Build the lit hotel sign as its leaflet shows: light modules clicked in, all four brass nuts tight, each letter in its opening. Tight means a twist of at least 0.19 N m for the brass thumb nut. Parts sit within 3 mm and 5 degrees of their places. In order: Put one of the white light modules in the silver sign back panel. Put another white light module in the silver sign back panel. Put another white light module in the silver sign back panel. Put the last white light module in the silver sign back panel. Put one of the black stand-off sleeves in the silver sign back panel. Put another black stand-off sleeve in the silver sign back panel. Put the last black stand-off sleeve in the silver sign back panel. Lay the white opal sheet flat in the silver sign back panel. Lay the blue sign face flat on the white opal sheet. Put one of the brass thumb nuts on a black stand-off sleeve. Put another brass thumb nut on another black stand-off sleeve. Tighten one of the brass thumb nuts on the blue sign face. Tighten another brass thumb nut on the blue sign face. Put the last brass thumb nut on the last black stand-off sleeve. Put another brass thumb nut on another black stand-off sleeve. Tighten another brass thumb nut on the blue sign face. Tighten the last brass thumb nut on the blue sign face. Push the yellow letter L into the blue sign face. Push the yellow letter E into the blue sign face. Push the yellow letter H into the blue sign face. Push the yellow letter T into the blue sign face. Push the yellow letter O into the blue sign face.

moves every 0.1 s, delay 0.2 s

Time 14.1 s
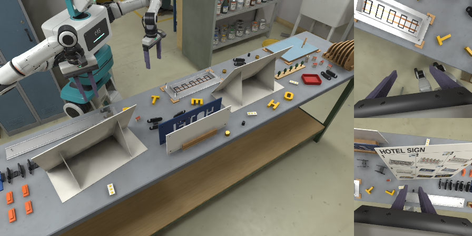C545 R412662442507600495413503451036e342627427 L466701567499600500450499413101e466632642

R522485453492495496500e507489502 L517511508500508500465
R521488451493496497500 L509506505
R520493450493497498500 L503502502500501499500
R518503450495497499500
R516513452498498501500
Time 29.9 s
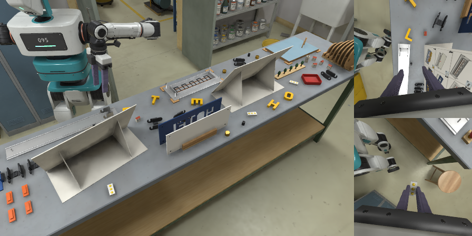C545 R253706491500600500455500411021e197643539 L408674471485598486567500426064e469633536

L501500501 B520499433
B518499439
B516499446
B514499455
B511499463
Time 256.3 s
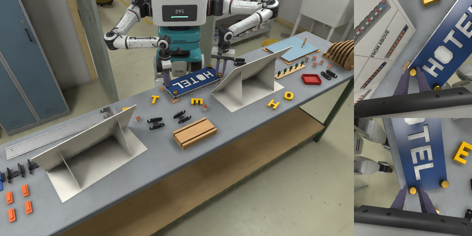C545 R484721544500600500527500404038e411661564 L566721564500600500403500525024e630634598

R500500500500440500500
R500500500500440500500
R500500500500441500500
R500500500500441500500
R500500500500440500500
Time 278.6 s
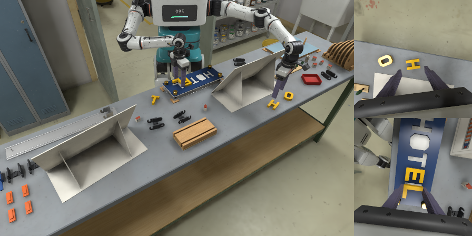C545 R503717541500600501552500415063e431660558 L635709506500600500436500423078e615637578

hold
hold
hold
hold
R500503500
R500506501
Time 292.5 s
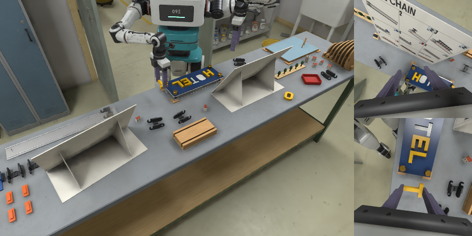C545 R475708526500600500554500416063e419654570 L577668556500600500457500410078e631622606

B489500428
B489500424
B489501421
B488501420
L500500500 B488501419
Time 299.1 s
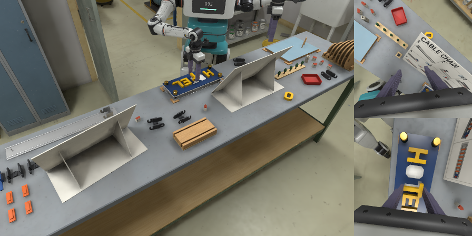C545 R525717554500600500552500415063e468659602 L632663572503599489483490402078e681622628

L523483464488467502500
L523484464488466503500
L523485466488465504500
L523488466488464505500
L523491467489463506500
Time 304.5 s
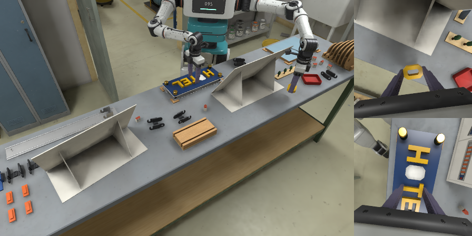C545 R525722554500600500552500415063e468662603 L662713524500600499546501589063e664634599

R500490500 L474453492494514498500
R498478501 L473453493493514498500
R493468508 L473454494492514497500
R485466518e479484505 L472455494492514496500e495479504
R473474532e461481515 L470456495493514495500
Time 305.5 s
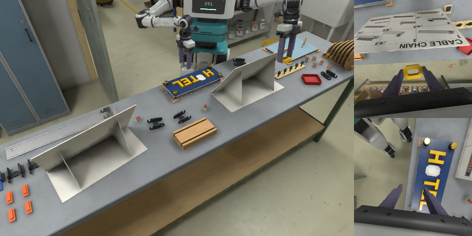C545 R510706572500600499552499415072e448653612 L633663518506596473584510553063e660614603

R490501513 L453486512499521492500
L452495516501522492500e483488496
L454506518503521493500e482491493
L455513519505521493500e482495491
L456520520506520494500e482499489
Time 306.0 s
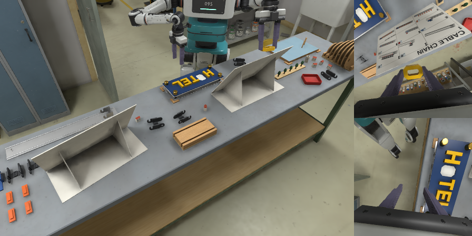C545 R501707582500600500552499415072e438655621 L609652523507594466598499518063e652606602

L457524520506520495500e482501489
L459528520506519496500
L461530520507519496500
L462532519507518496500
L463533519507518497500
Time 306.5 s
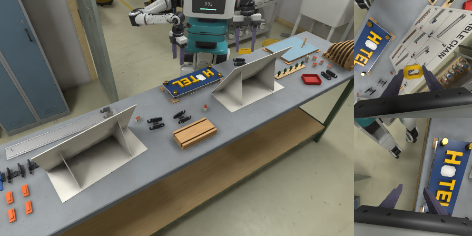C545 R501707582500600500552500415072e438655620 L585663534506596472597488479063e642605596

L464535520507517498500
L465536520507517499500
L465537520506517500500
L465537520506516500500
L466537520506516500500
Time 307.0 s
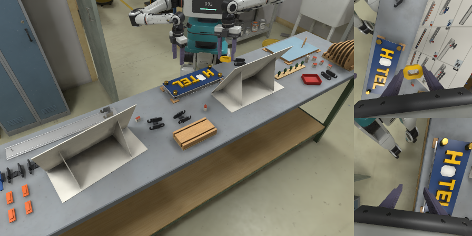C545 R501707582500600500552500415072e438654620 L565682545505599484584487447063e630612588

L466537519507515500500e473517490
L467537519506515501500
L469535519505514501500
L473531517504512501500
L478527513504509502500
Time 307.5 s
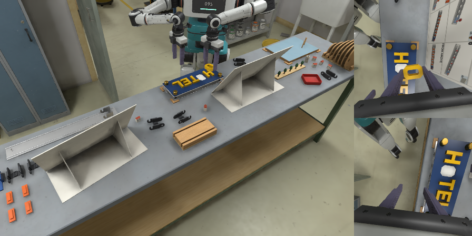C545 R501707582500600500552500415072e438654620 L547702555502600495564495423063e615621582

L487523508502506502500
L495518503501502501500
L499510501
L500504500500500500500
L500500500
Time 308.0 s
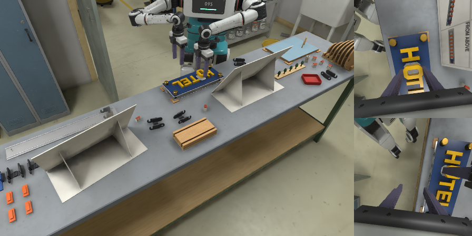C545 R501707582500600500552500415072e438654620 L537716561500600500552500415063e608630579

hold
hold
hold
L500503501
L500506501
L500508501
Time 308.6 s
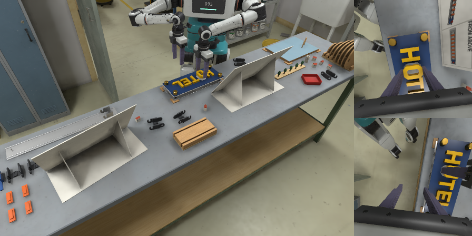C545 R501707582500600500552500415072e438655620 L537717561500600500552500415063e607631579

L500508501
L500508500
L500507500
hold
L500501500
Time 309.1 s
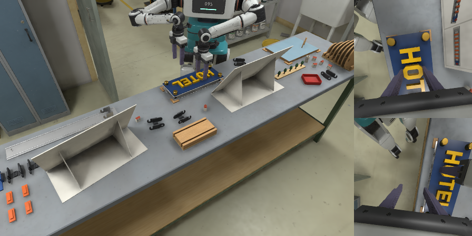C545 R501707582500600500552500415072e438654620 L537721562500600500552500415063e607633579

hold
hold
L500500500500500500514
L500500500500500500509
hold
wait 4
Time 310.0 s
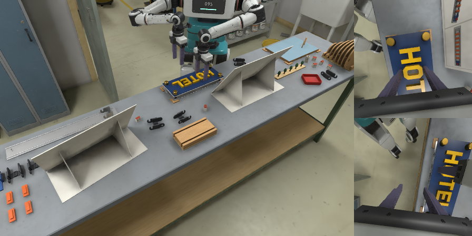C545 R501707582500600500552500415072e438655620 L537722562500600500552500415072e607633579

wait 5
L500495500
L500485500
R499496498 L500472499
R499488494e500489498 L500462498
R498479489e503479495 L498457496
R498473485e504474494 L497457493
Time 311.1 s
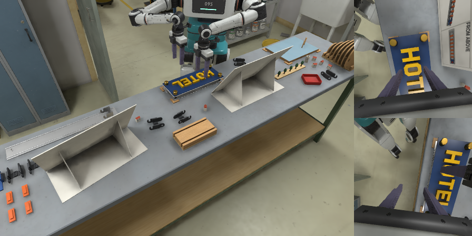C545 R501705581500600500552500415072e438654620 L537713562500600500552500415072e608630579

R497474483e505473495 L496462490e497491503
R497481483e506479495 L496471489e492489504
R498489487 L497483491e492489504
R499495494 L499493496
hold
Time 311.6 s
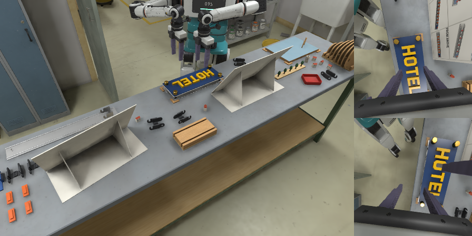C545 R500693573500600500552500415072e441642618 L535694557500600500552500415072e606622582

L500500500
hold
hold
hold
hold
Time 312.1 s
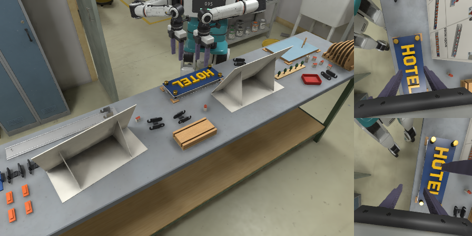C545 R500693573500600500552500415072e441641617 L535693557500600500552500415072e605620582

hold
hold
hold
hold
hold
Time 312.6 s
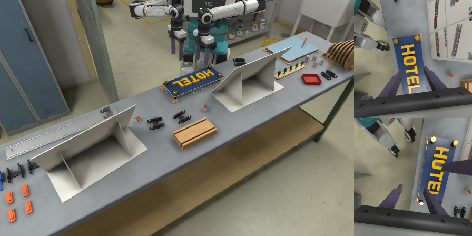C545 R500693573500600500552500415072e441641617 L535693557500600500552500415072e605620582

done
